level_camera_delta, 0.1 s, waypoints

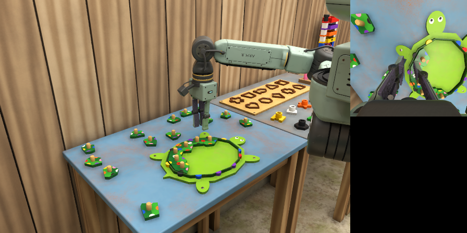R 77 430 894, 0 100 0, 47 0 -88, 23. Base. Camera 497, -1 41 91, 100 3 0

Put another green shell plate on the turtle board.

R483499527500476500500 B499500500
